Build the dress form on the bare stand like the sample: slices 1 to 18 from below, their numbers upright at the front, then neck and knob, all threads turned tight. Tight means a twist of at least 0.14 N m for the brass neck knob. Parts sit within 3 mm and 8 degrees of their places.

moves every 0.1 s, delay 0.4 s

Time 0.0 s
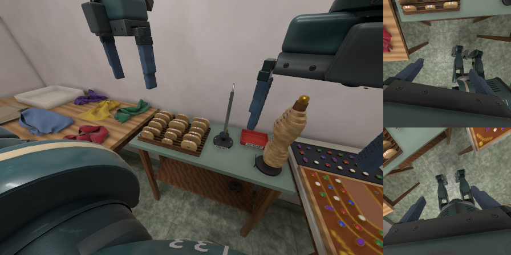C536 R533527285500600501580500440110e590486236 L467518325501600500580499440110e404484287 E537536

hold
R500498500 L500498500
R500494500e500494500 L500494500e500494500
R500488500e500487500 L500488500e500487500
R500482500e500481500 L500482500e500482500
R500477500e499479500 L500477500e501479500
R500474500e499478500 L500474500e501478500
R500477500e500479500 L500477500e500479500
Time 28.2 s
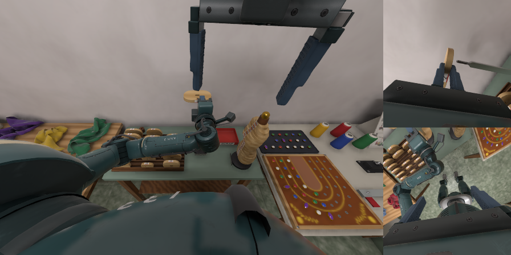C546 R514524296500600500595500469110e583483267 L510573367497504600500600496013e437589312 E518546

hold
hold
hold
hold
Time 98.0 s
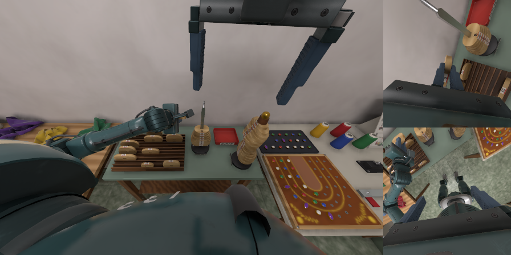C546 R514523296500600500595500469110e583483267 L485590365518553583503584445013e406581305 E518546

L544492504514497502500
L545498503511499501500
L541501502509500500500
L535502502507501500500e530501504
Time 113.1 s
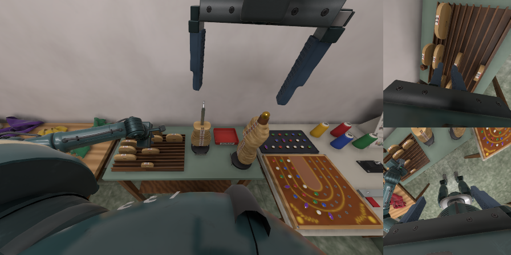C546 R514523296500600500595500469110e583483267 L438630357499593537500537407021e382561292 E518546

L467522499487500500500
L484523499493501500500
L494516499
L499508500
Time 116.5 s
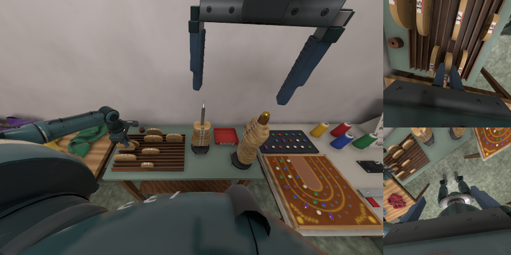C546 R514523296500600500595500469110e583483267 L412636358500600509501509400013e379556291 E518546

L554458506526500500500
L553457505526500500500
L552457504526499500500
L553456504526499500500
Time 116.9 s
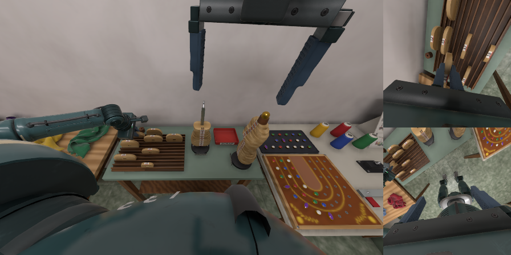C546 R514523296500600500595500469110e583483267 L434615361499586550501550414013e377552289 E518546

L553455503525500500500e544539526
L552456503524500500500e549531527
L552458502523500500500
L552463502522500500500
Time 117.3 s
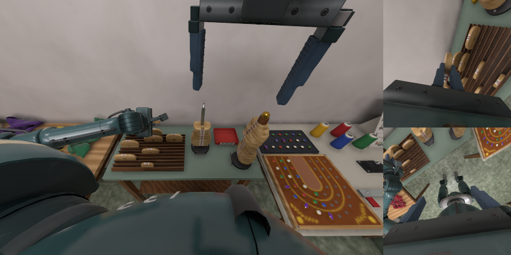C546 R514523296500600500595500469110e583483267 L454599362498564576501576436013e385565295 E518546

L551474502518500500500
L551486502515500501500
L549495503512500501500
L546499504510501500500e542505507
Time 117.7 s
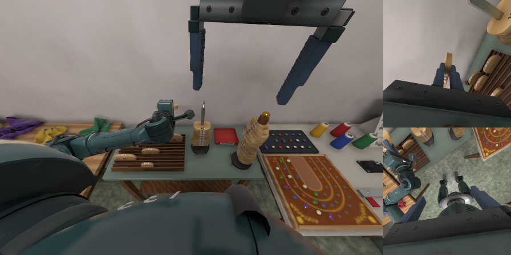C546 R514523296500600500595500469110e583483267 L478580364498533594501594467013e407580306 E518546

L541501503508501500500e536502505
L534502502506501500500e530501503
L522504501504501500500
L511505501502500500500
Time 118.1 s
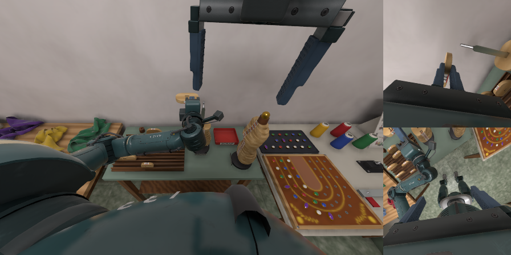C546 R514523296500600500595500469110e583483267 L500573365497510599500599490013e430587312 E518546

hold
L500501500
hold
hold
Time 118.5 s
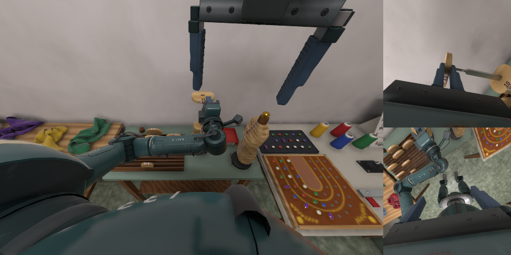C546 R514523296500600500595500469110e583483267 L515574366497500600500600500013e443588314 E518546

hold
L500503500
L500505499
L500508499
L500512500
L500519500
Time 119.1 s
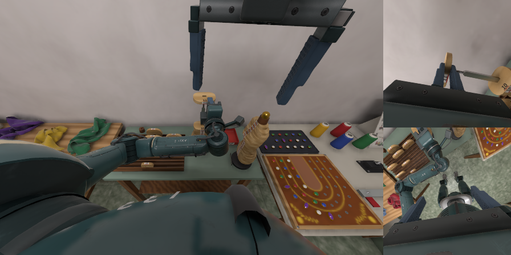C546 R514523296500600500595500469110e583483267 L516575366497500600500600500013e444588314 E518546

L500526500
L501537500
L501547500e499510489
L501549499e500510489
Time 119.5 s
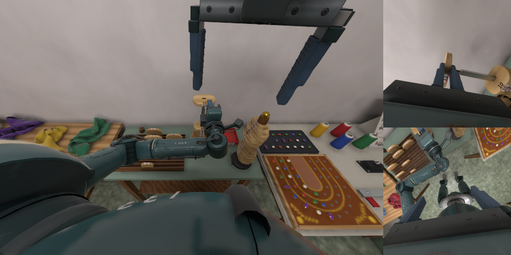C546 R514523296500600500595500469110e583483267 L516578366497500600500600500013e443589312 E518546

L500544500e502509490
L500533500
L500523500
L501510500
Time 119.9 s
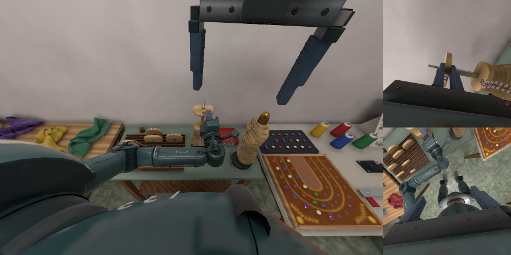C546 R514523296500600500595500469110e583483267 L516594366497500600500600500013e443593308 E518546

L500503500
L500500500500501500500
hold
hold
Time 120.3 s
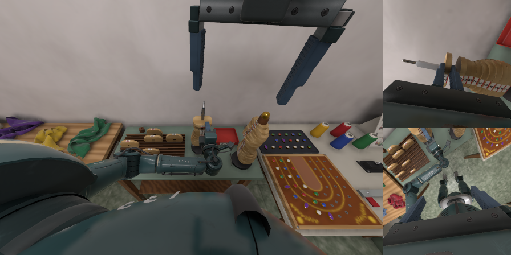C546 R514523296500600500595500469110e583483267 L516610366497500600500600500013e444597304 E518546

hold
hold
hold
L501499500
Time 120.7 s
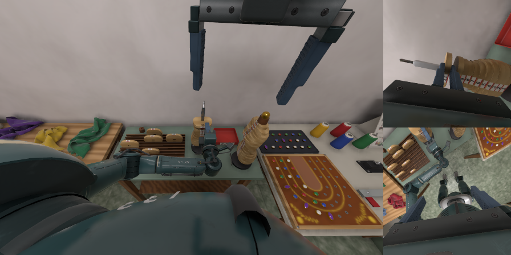C546 R514523296500600500595500469110e583483267 L516610366497500600500600500013e444596304 E518546

hold
hold
L501500499500500500510
L501500499500500500508
L500500500
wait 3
L499499493
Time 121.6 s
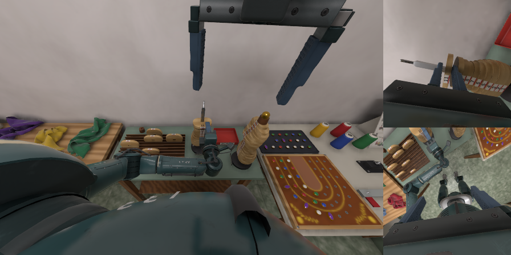C546 R514523296500600500595500469110e583483267 L516610366497500600500600500023e444597304 E518546

L498499480
L491502475495500500500
L476507481487500500500
L461514490479500500500e459496497
L451517496473500500500e450490499
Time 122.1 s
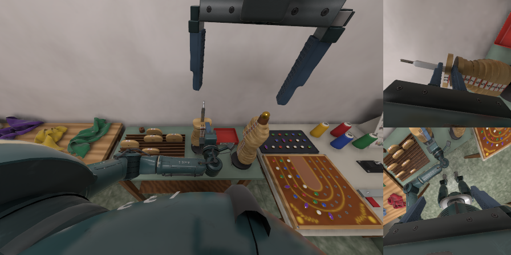C546 R514523296500600500595500469110e583483267 L516610365497500600500600500022e444597304 E518546

L445518499469500500500e446484499
L444519503468500500500e446477499
L447518512468500500500e452470502
L451519522469500500500
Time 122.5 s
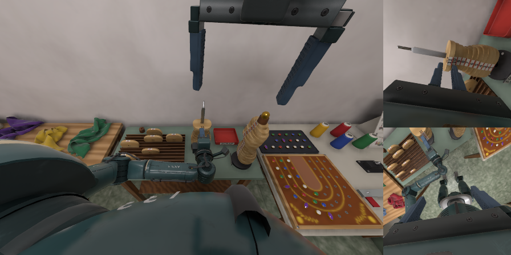C546 R514523296500600500595501469110e583483267 L503614356498524597500597476021e427596301 E518546

L453518531470500500500
L456517535471500500500
L457516536471500500500
L457515535471500500500
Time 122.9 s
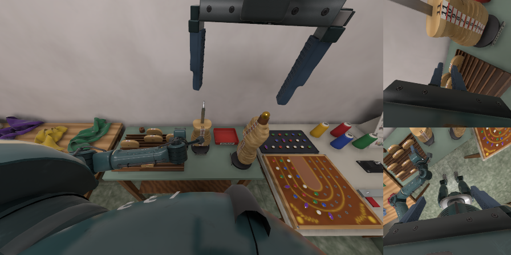C546 R514523296500600500595500469110e583483267 L480622360498566575500575434021e406584302 E518546

L461513532473500500500
L466510529477500500500
L470511525480500500500
L476516518484500500500
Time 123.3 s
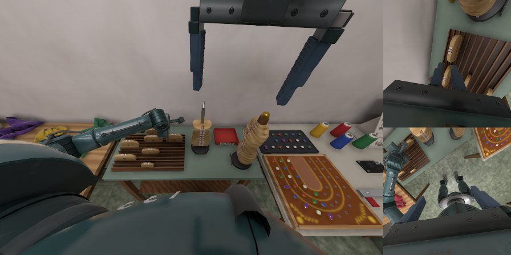C546 R514524296500600500595500469110e583483267 L462628373498589545501545411021e402576306 E518546

L483521512489500501500
L491518506495500501500
L497511502
hold
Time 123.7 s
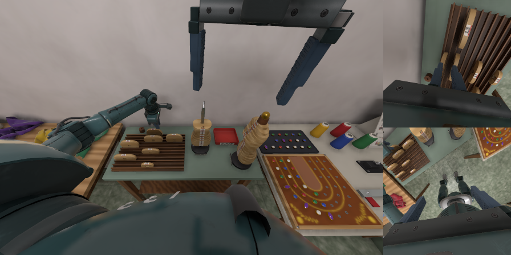C546 R514524296500600501595500469110e583483267 L447633386500599510501510401021e411572315 E518546

hold
hold
hold
hold
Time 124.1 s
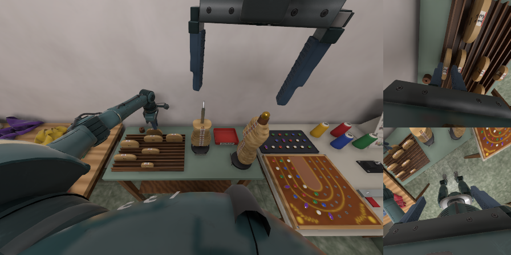C546 R514524296500600500595500469110e583483267 L442640390501600500501500400021e419572319 E518546

hold
L500502500
L500510500
L500518500
L500517500500501500500
L500512500
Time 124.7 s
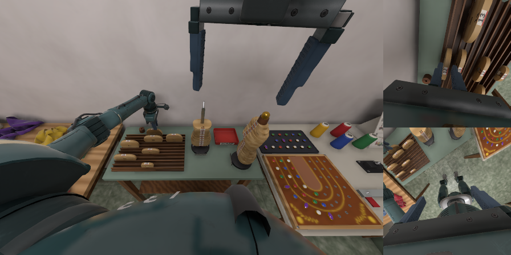C546 R514524296500600500595500469110e583483267 L442640390500600500501500400021e419572319 E518546

L500506500
hold
hold
hold
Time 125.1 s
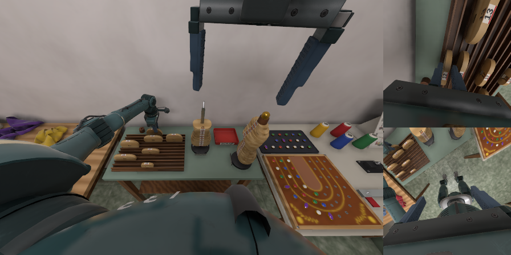C546 R514524296500600500595500469110e583483267 L442647390500600500501500400021e422574319 E518546

L500500500500500500487
hold
hold
hold
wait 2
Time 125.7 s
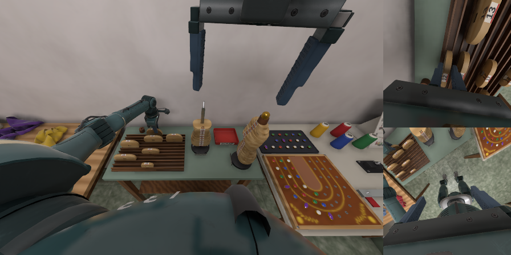C546 R514524296500600500595500469110e583483267 L442647390500600500501500400016e423574319 E518546

L500500500500500500504
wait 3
L500491501
L500475501502500500500
L504464500507500499500
L510461497513501496500
L515461493517502494500
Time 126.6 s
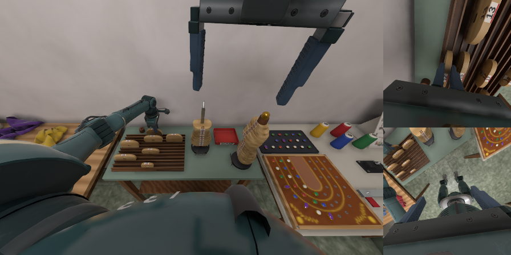C546 R514524296500600500595500469110e583483267 L442647389500600500500500400013e423574319 E518546

L522462489521504491500
L530462485524505489500
L536458481527505488500
L539454479529505489500
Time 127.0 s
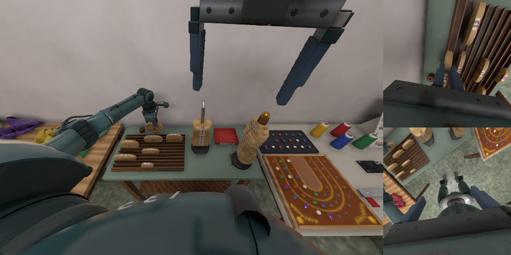C546 R514524296500600500595500469110e583483267 L445631389503599515500515401013e412572316 E518546

L540452477530503492500
L540450475531499496500
L538449476530495500500
L536448477529491504500
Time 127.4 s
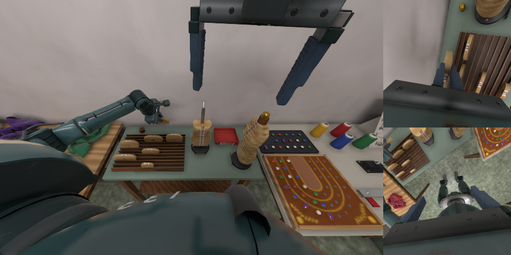C546 R514524296500600500595500469110e583483267 L458614382519584550499551414013e395570304 E518546

L533450478528488506500e546532518
L532452479527487506500e554528520
L536463484523489505500e558523518
L544477490519493503500e559518515
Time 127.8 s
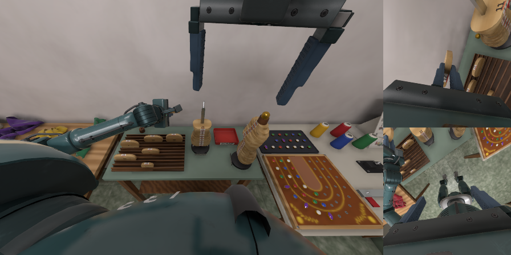C546 R514524296500600500595500469110e583483267 L474592372518553583502584446013e394574299 E518546

L547489497515497502500
L547496501511499501500
L543500503509500500500
L538502502507500500500
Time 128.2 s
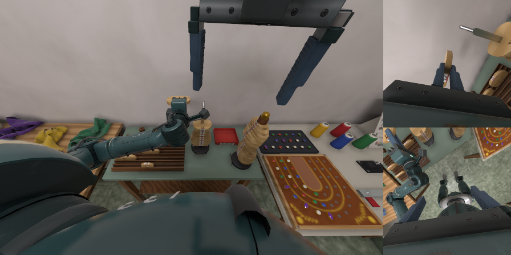C546 R514524296500600500595500469110e583483267 L490575364500520598501598480013e416586307 E518546

L526503502505501500500
L514504501503501500500
L506504500
hold
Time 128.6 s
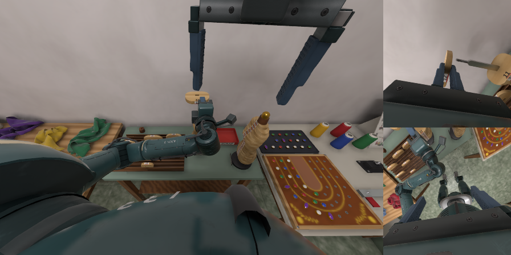C546 R514523296500600500595500469110e583483267 L510573364497504600500600496013e437591310 E518546

hold
hold
hold
hold
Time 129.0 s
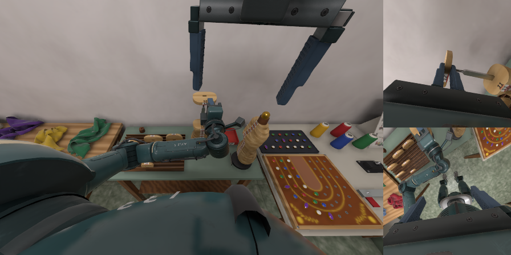C546 R514523296500600500595500469110e583483267 L516575364498500600500600500013e444591310 E518546

hold
L499502500
L499505500
L499508500
L500511500e498500500
L500516500
L500523501
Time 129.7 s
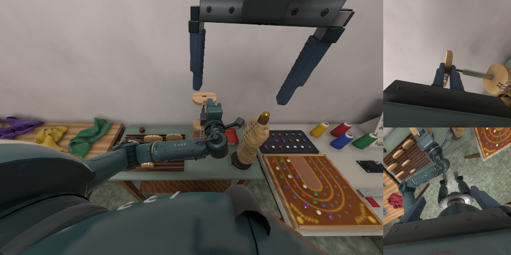C546 R514523296500600500595500469110e583483267 L516576364498500600500600500013e444592310 E518546

L500534500
L501542500
L501543500
L500540500
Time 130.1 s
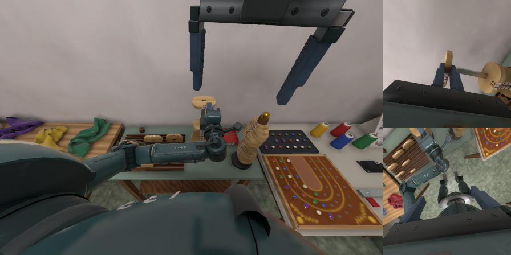C546 R514523296500600500595500469110e583483267 L515583365497500600500600500013e443593308 E518546

L500530500
L500519500e501501498
L501509500
L500503500
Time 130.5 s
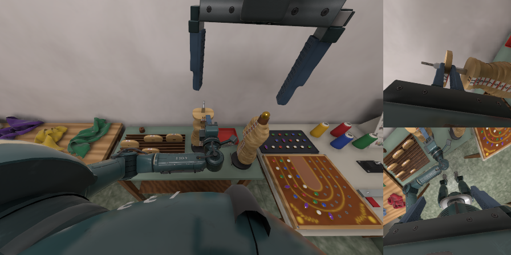C546 R514523296500600500595500469110e583483267 L515601364497500600500600500013e442597303 E518546

hold
hold
hold
L500499500500500500510
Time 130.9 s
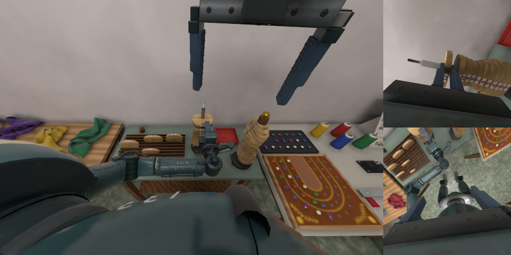C546 R514524296500600500595500469110e583483267 L515607364497500600500600500013e443598302 E518546

L500499500500500500508
hold
hold
hold
hold
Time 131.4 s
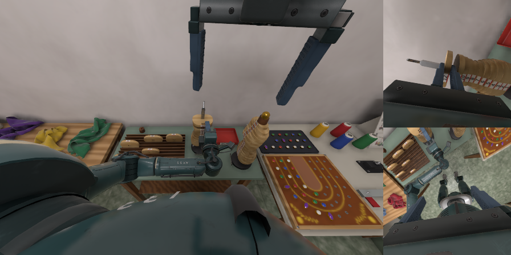C546 R514524296500600500595500469110e583483267 L515607364497500600500600500022e443598302 E518546

L500500492
L499501479
L492505474494500500500
L479513482484500500500
L467520492476500500500
L460524497471500500500e461495497
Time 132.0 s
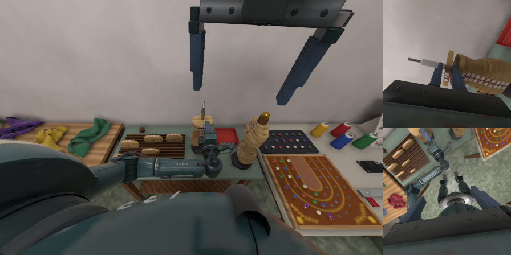C546 R514524296500600500595500469110e583483267 L515607362497500600500600500022e443598302 E518546

L457526497467500500500e459490499
L455527495466500500500e459487499
L456527497465500500500e462484500
L460526503465500500500e470481504
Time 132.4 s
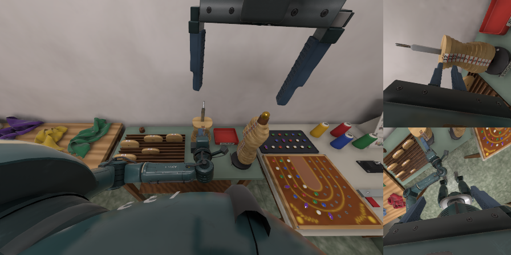C546 R514523296500600500595500469110e583483267 L502614355498533594500594467021e429599298 E518546

L469524516465500500500
L478521533464500501500
L487516541467500500500
L493511539472500499500
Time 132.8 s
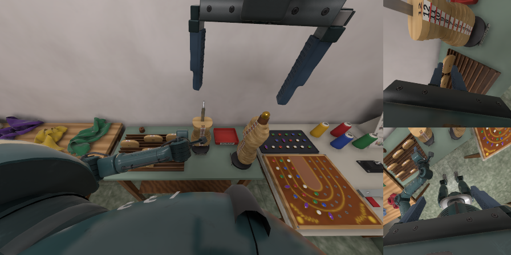C546 R514523296500600500595500469110e583483267 L485624354498571570501570429021e416594298 E518546

L495510535476500499500
L495515528481500500500
L496520521486500500500
L498518511493500500500
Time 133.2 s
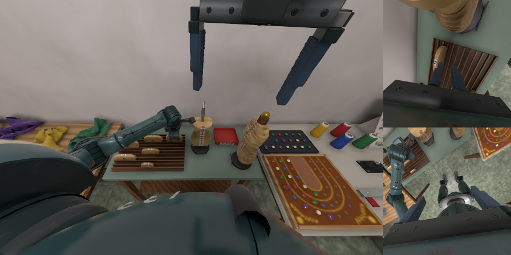C546 R514524296500600500595500469110e583483267 L476633370499598522501522402021e420585310 E518546

L499512503
L499506500500500501500
hold
hold
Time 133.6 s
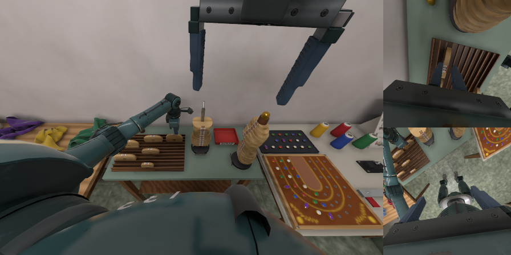C546 R514524296500600500595500469110e583483267 L475639379501600500501500400021e432581317 E518546

hold
hold
hold
hold
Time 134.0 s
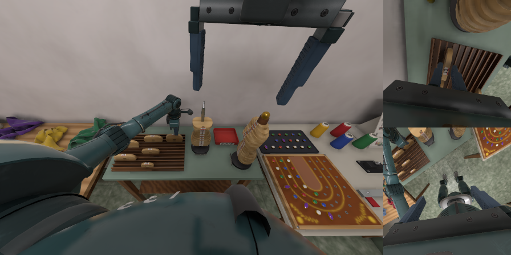C546 R514524296500600500595500469110e583483267 L475641380500600500501500400021e433581318 E518546

L499501500
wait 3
L500509499
L500517498
L500517498
L500512500
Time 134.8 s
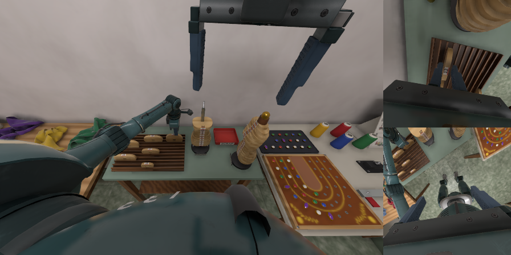C546 R514524296500600500595500469110e583483267 L475641380500600500501500400021e433581318 E518546

L501506500
hold
hold
hold
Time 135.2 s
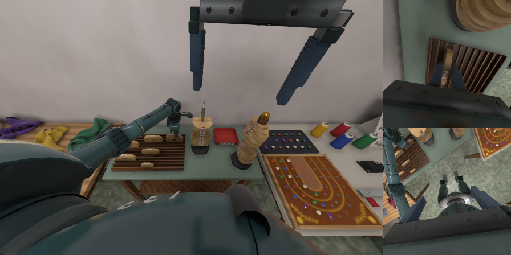C546 R514524296500600500595500469110e583483267 L475647379500600500501500400021e435583317 E518546

L500500500500501500487
hold
hold
hold
hold
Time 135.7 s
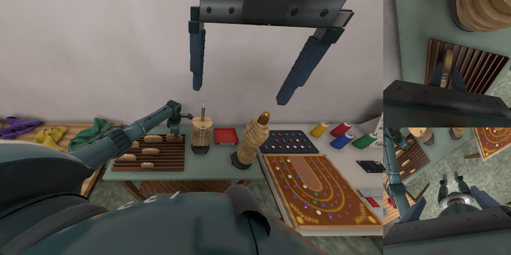C546 R514524296500600500595500469110e583483267 L475648379500600500501500400021e435583316 E518546

L500500501500500500495
hold
L500500500
L500491500501499500500
L499476500502499500500
L500459501505500500500
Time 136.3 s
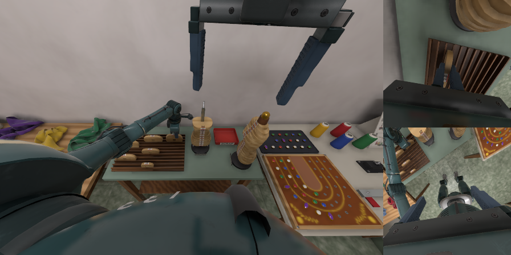C546 R514524296500600500595500469110e583483267 L475648379500600500500500400013e435583317 E518546

L501446502511500500500
L502445501518500500500
L504453498524500500500
L506461494528500500500
